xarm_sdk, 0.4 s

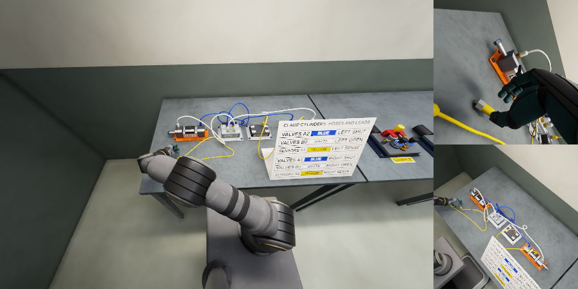R 420 343 904, 15 -31 -94, 98 -6 17, 25, tips 13 20 105, 20 58 106, 5 58 105. Base. Camera 12 156 1544, 59 -3 -81, -6 -100 0
arm.set_servo_cartesian([419.6, 342.8, 904.0, 169.6, 17.2, 83.4])
arm.set_gripper_position(267)
arm.move_thumb(13.0, 20.1, 104.5)
arm.move_index(19.5, 57.7, 105.6)
arm.move_middle(5.3, 58.3, 105.4)
base.move(0.0, 0.0, 0.0)

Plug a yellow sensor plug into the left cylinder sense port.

arm.set_servo_cartesian([423.4, 336.5, 883.0, 169.6, 16.8, 83.9])
arm.set_gripper_position(263)
arm.move_thumb(13.0, 20.2, 104.5)
arm.move_middle(5.3, 57.7, 105.4)
base.move(-0.1, 0.0, 0.0)
